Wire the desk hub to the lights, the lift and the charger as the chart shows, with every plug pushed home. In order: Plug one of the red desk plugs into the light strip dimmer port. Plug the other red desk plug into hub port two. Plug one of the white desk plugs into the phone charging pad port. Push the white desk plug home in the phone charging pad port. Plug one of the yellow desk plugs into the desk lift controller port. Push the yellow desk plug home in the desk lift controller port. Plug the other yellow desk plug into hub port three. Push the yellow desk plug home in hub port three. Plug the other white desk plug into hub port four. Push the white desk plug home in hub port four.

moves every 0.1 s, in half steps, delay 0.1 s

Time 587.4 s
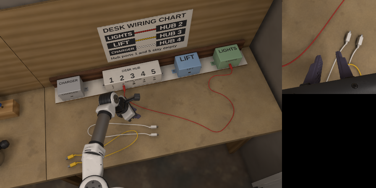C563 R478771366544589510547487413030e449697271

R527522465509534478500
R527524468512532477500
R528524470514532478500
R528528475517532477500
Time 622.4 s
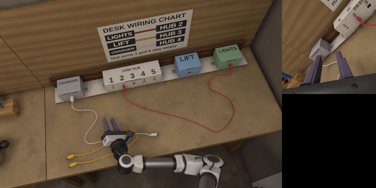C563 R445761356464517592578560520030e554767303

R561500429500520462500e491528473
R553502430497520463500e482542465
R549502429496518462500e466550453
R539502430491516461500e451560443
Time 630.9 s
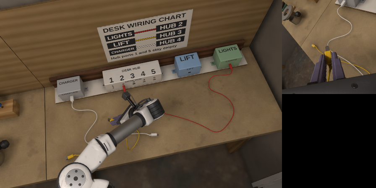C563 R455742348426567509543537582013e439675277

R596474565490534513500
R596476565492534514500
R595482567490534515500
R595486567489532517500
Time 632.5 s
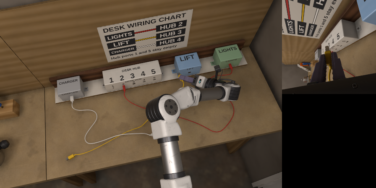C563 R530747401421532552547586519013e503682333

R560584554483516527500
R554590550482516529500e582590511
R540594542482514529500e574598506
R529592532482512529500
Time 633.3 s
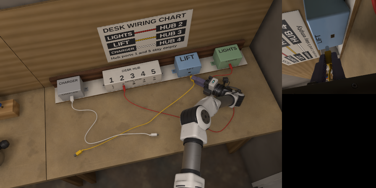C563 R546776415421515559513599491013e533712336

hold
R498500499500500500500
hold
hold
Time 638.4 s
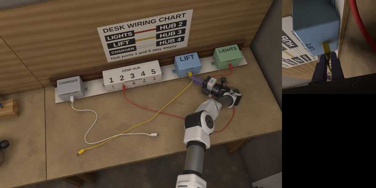C563 R546781418421515559512599492010e537719334

R499502502
R499502502
hold
R500500500500500500500
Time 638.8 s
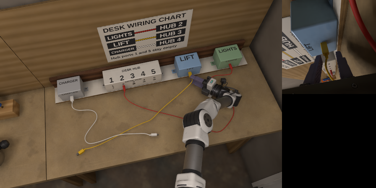C563 R545782418421515560512599491031e536718335

R500500500
hold
hold
R523500500
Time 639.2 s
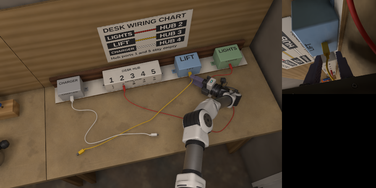C563 R545781418421515560512599491031e536718335

R544496501
R555482499
R542464493501500498500
R525458487507498493500
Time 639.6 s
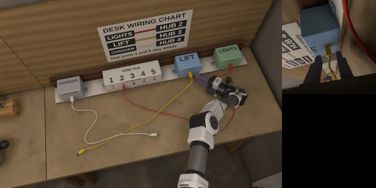C563 R553779418421515560512599491031e542720333

R504462482511494486500
R484462469518490478500
R467454455521486473500
R446454443524484470500
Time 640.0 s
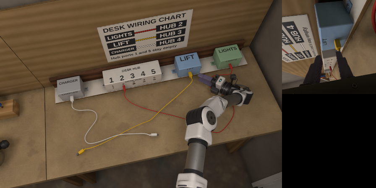C563 R553771413421519558524597501031e538712335

R432460439524482470500
R423470438522480469500
R420476439521478471500e408450497
R417482441520476472500e414452491
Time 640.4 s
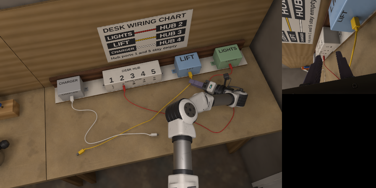C563 R540763402419528552543588519031e519700338

R417486441520474472500e424444486
R414492441518474471500e425446481
R413494443515472472500
R410496444514470473500
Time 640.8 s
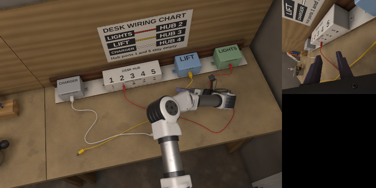C563 R524761390418538543554575537031e503689335

R412496445514468473500e414470468
R412500445515468476500e426458463
R411500447514468478500
R411502447511466479500
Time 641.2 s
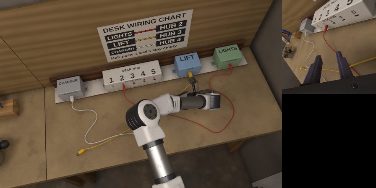C563 R506760379418549530557560556031e487683329

R411504447511464479500
R411504449512464481500
R411506449511464483500
R411506449511462486500
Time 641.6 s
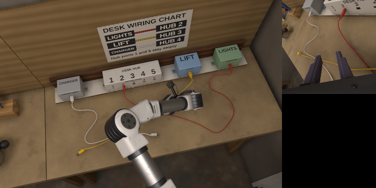C563 R488760369420558515549548573031e471680319

R410508448510462487500
R411510449509462489500
R411510449510460492500
R410512451511460493500
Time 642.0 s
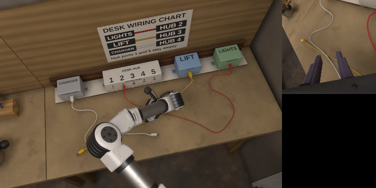C563 R470762359424565499531538587031e457679308

R410512451510460495500
R410514451511460497500
R410516451512460500500
R410518451513460501500
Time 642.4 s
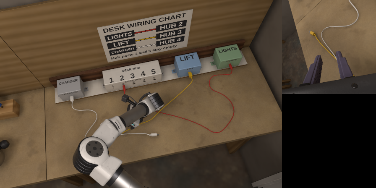C563 R452765350428568483506530595031e448680297

R411520454513462501500
R413522455514462504500
R413524455513462506500
R413528455514462508500
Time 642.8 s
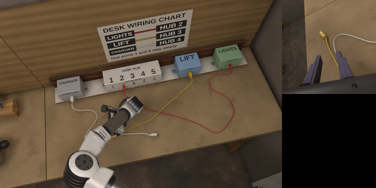C563 R435769341433569471480521596031e441682287

R413532458515462510500
R420538462517464511500
R430540468517466511500
R450538478514470511500
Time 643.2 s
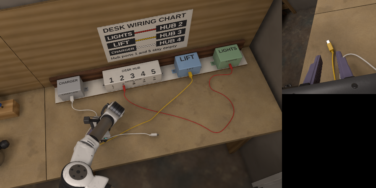C563 R418776333438568461455509589031e436687280

R470530488513476510500
R488518497507486507500
hold
R500500500
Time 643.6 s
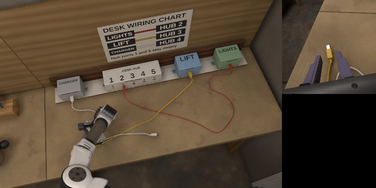C563 R412781330440568457442500581031e435693279

hold
hold
R489516491502498501500
R479532485502496501500
R477542481500496500500
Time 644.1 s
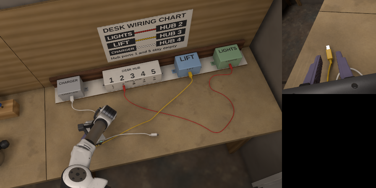C563 R411783329440568457441499581031e435693278

R481538486
R489534491
R493528496
R498516499
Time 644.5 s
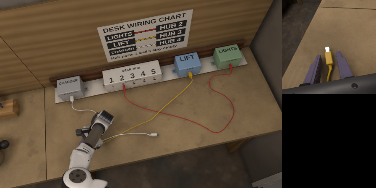C563 R408790327441568456440500580031e434698278

R500510500500500500468
hold
hold
hold
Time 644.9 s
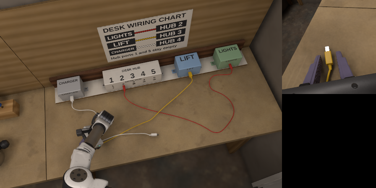C563 R408790327440567455440500580031e434699278

hold
R498510499
hold
hold
R500496500494506499500
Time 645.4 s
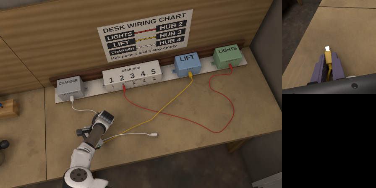C563 R408790327440567455440500580013e434699279

R502482504485512498500
R509464508476520497500
R518452513472524496500
R527450521470526495500
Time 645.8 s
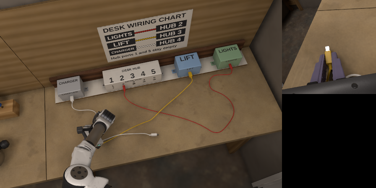C563 R409787327438564454446508584013e435697280

R533454530470528495500
R539460536470530495500
R544466539472530496500
R547474541473530497500
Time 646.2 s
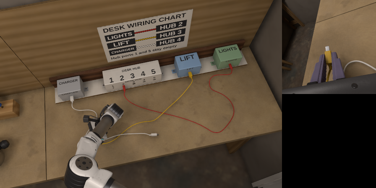C563 R415778333431556455464527589013e439691287

R546478543473530497500
R546480543474532500500
R548482544474532500500
R548488544477534500500
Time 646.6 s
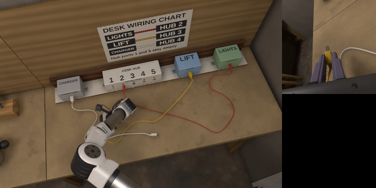C563 R424773341422549461484544588013e445688296

R549490547477532500500
R547492546476534501500
R549492547477534502500
R547494546479534503500
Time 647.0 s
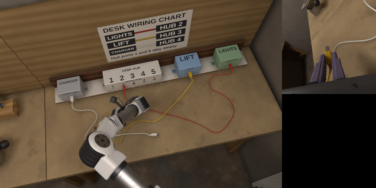C563 R434771350414543472503559581013e451687304

R549494547479534503500
R547496549478536505500
R547498549478536505500
R546500547480534506500
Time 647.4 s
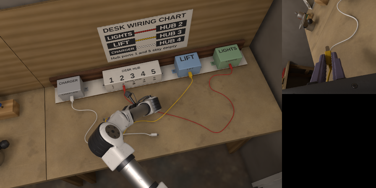C563 R443770359408537487519571568013e458686311

R545500549481534507500
R545502549480536509500
R546504550480536509500
R544504551479534511500
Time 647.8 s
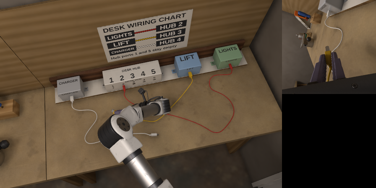C563 R452770369405532505530580551013e465685317

R544504551481534512500
R541506552481534512500e531508522
R541508552480534513500e518520516
R538510552480534516500e518522516
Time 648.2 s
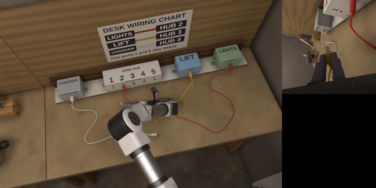C563 R461771379407527524534589532013e473686323

R537512554480534516500
R535512557480532516500
R531514557480532516500e524516515
R524518553481532519500e511524509
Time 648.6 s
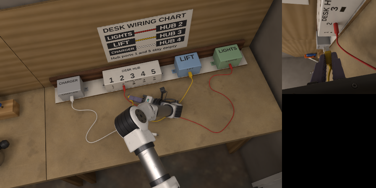C563 R469773390411521541528595512013e478690326

R517518548481530519500e509522508
R509516539482526517500e506514506
R504512528486520515500e496512500
R499508513492512509500
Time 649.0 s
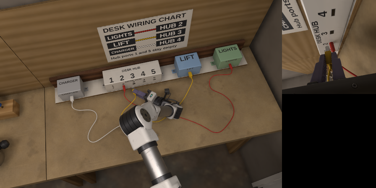C563 R473776399419517556517598495013e480694328

hold
hold
hold
hold
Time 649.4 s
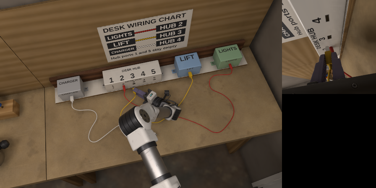C563 R473777401421515560512599491013e479695328

R501510513498502499500
R502518523498504499500
R500518526
R498508522
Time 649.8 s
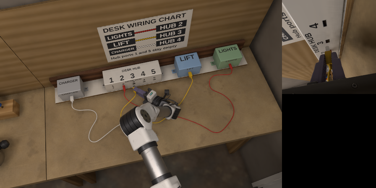C563 R473780404422516561512599490013e480696328

R497502520499500497500
R498500518
R497502520
R495502523e494518499
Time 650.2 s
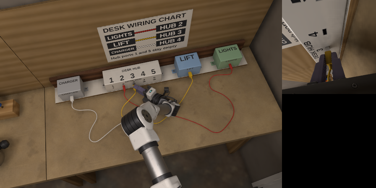C563 R472780407422517560514599489013e481698329

Re492514497
R494502520
hold
hold
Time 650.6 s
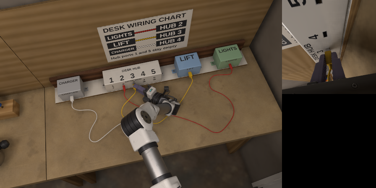C563 R472780408421517560513599490013e480700329

hold
hold
R494502520
R493502526
R494502529501504498500
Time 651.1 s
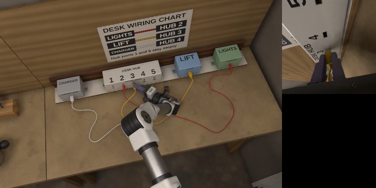C563 R472780408421517560513599490013e481701329

R494502529
R494502520
R495502511501506498514
R496500510501506498509
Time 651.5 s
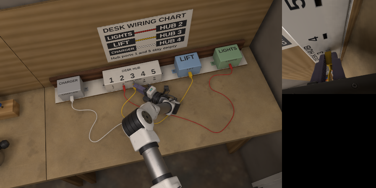C563 R472781409421516559512599490013e481701329

R496500510499504497500
hold
R499500494
R504502467
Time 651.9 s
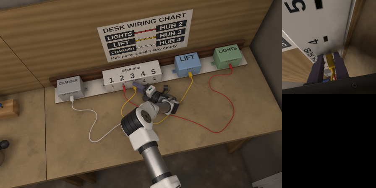C563 R472781411422517561513599489022e481701329

R507506440
R506504449
R502500478
hold
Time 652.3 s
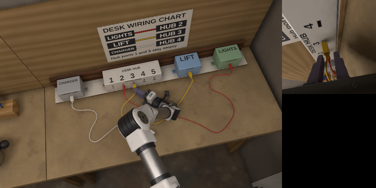C563 R473781402423517561514599489022e478699328

R500502500500500500488
hold
hold
hold
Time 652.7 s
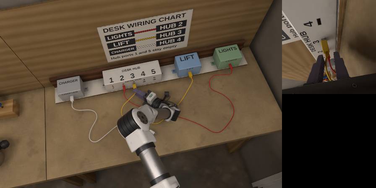C563 R473781402423517561513599490022e478699327

hold
hold
R501500503
R498500515
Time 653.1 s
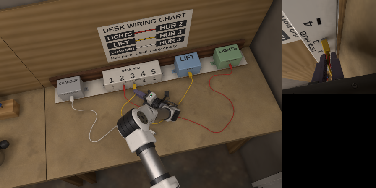C563 R473781402423517561513599490010e478699327

R496500526
R496500528
R495500527
R495502523
